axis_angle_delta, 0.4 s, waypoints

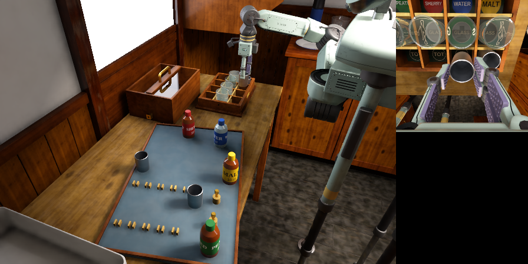R 602 -148 123, 0 0 -100, 21 -98 0, 42. Base. Camera 120 952 665, 45 -67 -59, -83 -55 -1

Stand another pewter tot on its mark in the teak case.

position: 0.0 0.1 -0.7; rotation: 0.92 -0.36 0.18 0.1; gripper: 3.8
base: 0.0 0.0 0.0
